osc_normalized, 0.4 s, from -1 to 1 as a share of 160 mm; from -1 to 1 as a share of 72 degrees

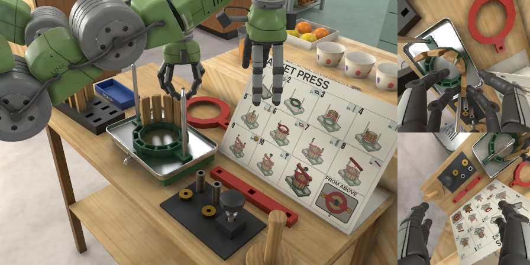R 570 -331 344, 0 1 -100, 64 77 1, 126, tips 18 -74 147, 18 74 147, -18 74 147, -18 -74 147. L 604 -48 182, 0 0 -100, 85 -53 0, 53, tips 18 34 147, 18 -34 147, -18 -11 148, -18 12 148. Base. Camera -6 -782 728, 55 60 -58, 74 -67 1

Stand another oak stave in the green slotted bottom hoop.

[0.000, 0.000, 0.000, 0.000, 0.000, 0.000, -1.00, 0.000, 0.000, 0.000, 0.000, 0.000, 0.000, 0.000, 0.000, 0.000, 0.000, 0.000, 0.000, -0.004, 0.008, 0.003, 0.000, 0.000, 0.000, 0.16, 0.000, 0.000, 0.000, 0.000, 0.000, 0.000, 0.000, 0.000, 0.000, 0.000, 0.000, 0.000, 0.000, 0.000, 0.000]
